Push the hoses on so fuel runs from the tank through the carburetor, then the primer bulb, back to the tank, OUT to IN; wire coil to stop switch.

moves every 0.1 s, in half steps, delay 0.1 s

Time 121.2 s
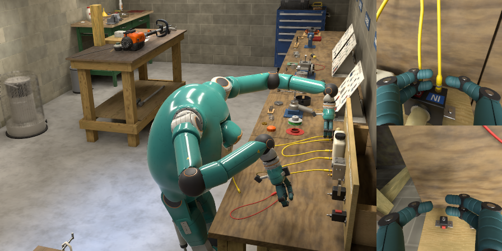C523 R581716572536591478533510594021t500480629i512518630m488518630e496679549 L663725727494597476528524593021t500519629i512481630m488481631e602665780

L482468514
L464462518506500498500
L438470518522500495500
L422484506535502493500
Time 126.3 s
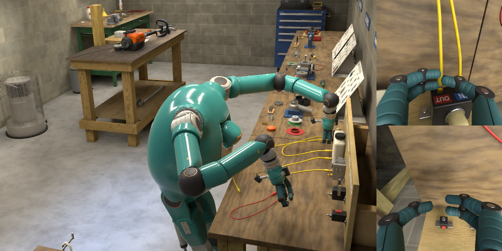C523 R581716572536591478533510594021t500480629i512518630m488518630e496679549 L660725719507597523530476592001t500512630i512495631m488492631e609661764

L511500496
L513500496
L514500498
L516500497
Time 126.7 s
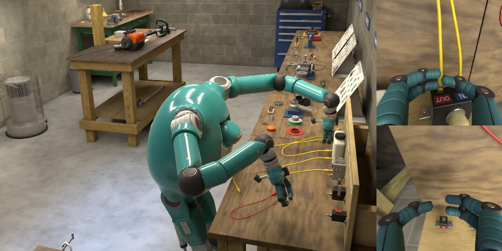C523 R580716572536591478533510594021t500480629i512518630m488518630e496679549 L660725719507597523530476592001t500512630i512495631m488492631e609662763

hold
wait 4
L510500497
L506500498
L502500499
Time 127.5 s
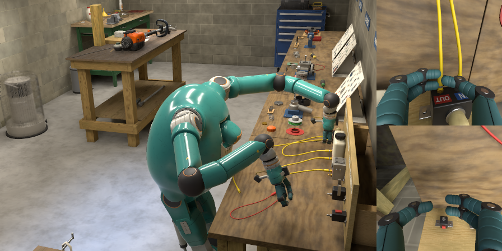C523 R580716572536591478533510594021t500480629i512518630m488518630e496679549 L660725719507597523530476592001t500512630i512495631m488492631e609662763

L498500501
hold
hold
hold
hold
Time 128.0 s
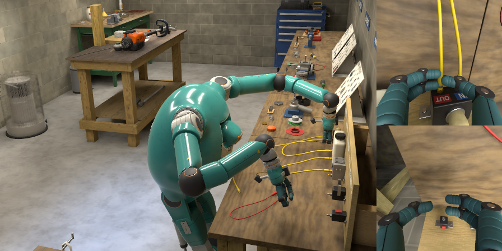C523 R581716572536591478533510594021t500480629i512518630m488518630e496679549 L660725719507597523530476592001t500512630i512495631m488492631e609662764

hold
Lt500487491i500509494m500511493
Lt500495496i500500497m500503497
Lt500504499i500490500m500493499
Lt500507500i500487500m500489499
Lt500508501i500488501m500489500
Li500494501m500494501
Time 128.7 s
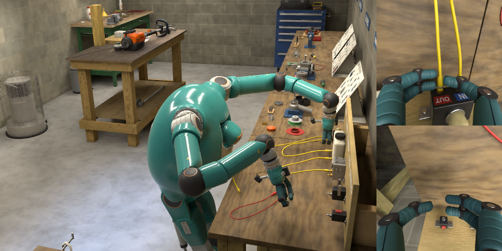C523 R581716572536591478533510594021t500480629i512518630m488518630e496679549 L659725719507597523530476592014t500517629i512485630m488485630e609662764

Lt500502500i500498500
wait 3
L501500502
hold
L503500501
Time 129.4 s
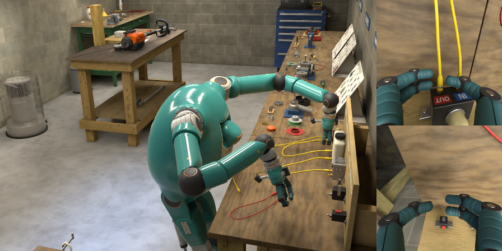C523 R581716572536591478533510594021t500480629i512518630m488518630e496679549 L660725719507597523530476592021t500520629i512482630m488481631e609662764

hold
hold
L500500500
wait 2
L497490499
L493480498
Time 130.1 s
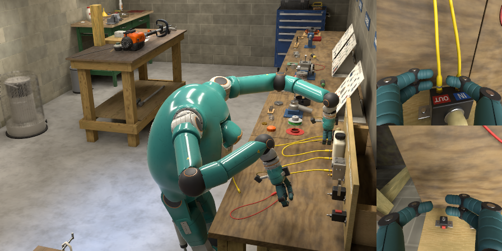C523 R581716572536591478533510594021t500480629i512518630m488518630e496679549 L660725719507597523530476592021t500520629i512482630m488481631e609662764

L479466499
L459460505
L435466515e483472545
L419478524
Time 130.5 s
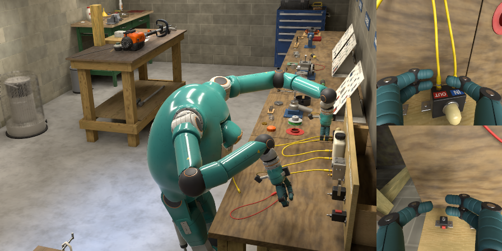C523 R581716572536591478533510594021t500480629i512518630m488518630e496679549 L655718719508597523530476592021t500520629i512482630m488481631e608658768

L422484525
L433488521
L452492513
L469496508
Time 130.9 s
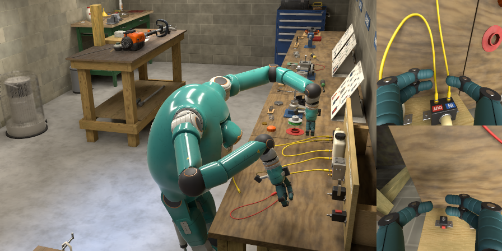C523 R581716572536591478533510594021t500480629i512518630m488518630e496679549 L639714724508597523530476592021t500520629i512482630m488481631e603654779

L487498504
L496500501
hold
hold
B499499496
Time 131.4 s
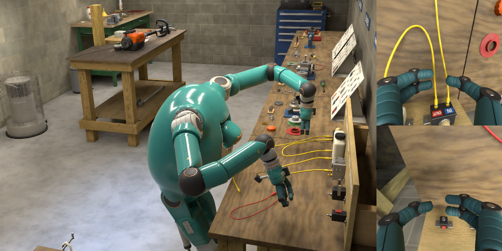C523 R581716572536591478533510594021t500480629i512518630m488518630e496679549 L635714726508597523530476592021t500520629i512482630m488481631e601653781

B497496483
B495492466
B493488451
B491485441
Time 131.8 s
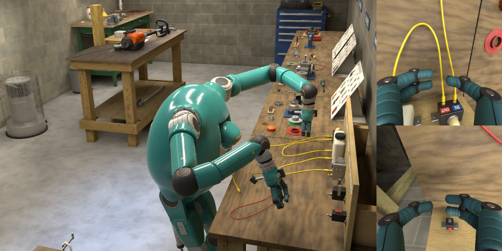C523 R573716567534591476538510592021t500480629i512518630m488518630e487679548 L635714718509597522534476591021t500520629i512482630m488481631e604653775

B490484436
B491485436
B492487442
B493489453
